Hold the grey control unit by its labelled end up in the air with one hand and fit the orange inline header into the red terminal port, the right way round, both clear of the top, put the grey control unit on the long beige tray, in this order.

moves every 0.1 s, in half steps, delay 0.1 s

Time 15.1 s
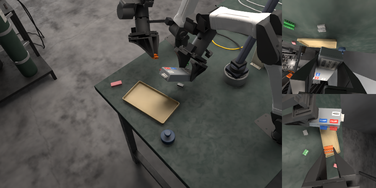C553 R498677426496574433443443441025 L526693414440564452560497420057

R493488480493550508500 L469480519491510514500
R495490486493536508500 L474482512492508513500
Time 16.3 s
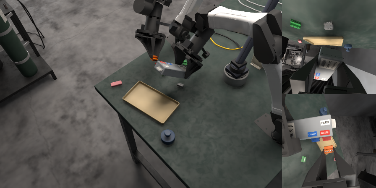C553 R497675423472570435430438463025 L522692417434558453556497417057

R504506489492508499500
R503506488492510499500
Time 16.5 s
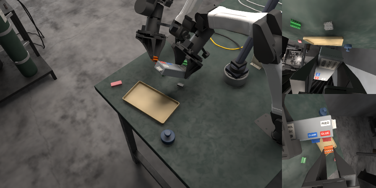C553 R497675422471569434430438465025 L522692417434558453556497417057

R504504489492508499500
R503504490494506499500
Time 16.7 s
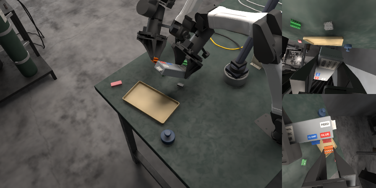C553 R498676421470568433429437469025 L522692417434558453556497417057

R502502493496504501500
hold
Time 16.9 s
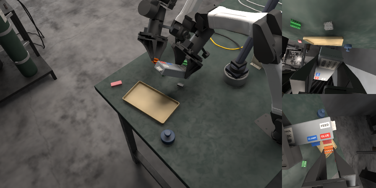C553 R498676420469567432428437471025 L522692417434558453556497417057

hold
hold
